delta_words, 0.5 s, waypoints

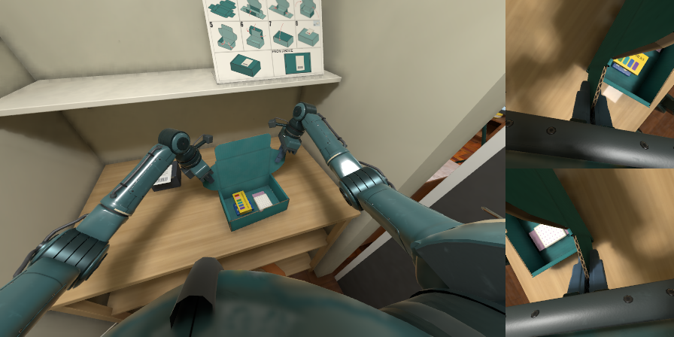R 103 445 536, -34 94 -3, -9 0 100, 3. L -157 449 423, 24 94 22, 65 1 -76, 3. Base. Head -14 43. Camera 607, 0 68 73, 100 0 0

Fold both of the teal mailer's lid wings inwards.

R left 3 down 1 near 22 tipaway 1 cw 34 tipleft 1 open 2 L right 18 down 1 near 12 tipaway 2 ccw 35 open 2 B500500500
